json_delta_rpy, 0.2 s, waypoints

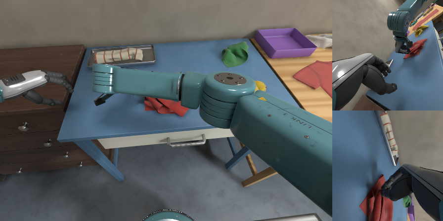R 590 27 821, 3 -50 -87, 100 1 3, 0, tips 14 35 124, 21 47 124, 4 46 125. L 531 281 896, 28 -31 -91, -60 68 -42, 36, tips 15 -21 124, 21 -72 125, 4 -72 125. Base. Head -6 54. Camera 178 -7 1263, 58 -6 -81, -10 -99 0

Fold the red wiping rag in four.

{"right": {"position": {"x": -0.3, "y": -3.3, "z": 3.9}, "rotation": {"roll": 0.7, "pitch": -0.1, "yaw": 0.0}, "thumb": {"thumb_x": 3.4, "thumb_y": 14.8, "thumb_z": -5.1}, "index": {"index_x": -0.7, "index_y": -8.8, "index_z": -3.3}, "middle": {"middle_x": 0.3, "middle_y": -3.2, "middle_z": -1.7}}, "left": {"position": {"x": -0.1, "y": -0.2, "z": -0.1}, "grip": 0.38, "thumb": {"thumb_x": 0.1, "thumb_y": 0.3, "thumb_z": 0.0}, "index": {"index_x": 0.0, "index_y": 0.7, "index_z": 0.0}, "middle": {"middle_x": 0.0, "middle_y": 0.7, "middle_z": 0.0}}, "base": {"forward": 0.1, "left": -0.1, "turn_left": 0.0}}
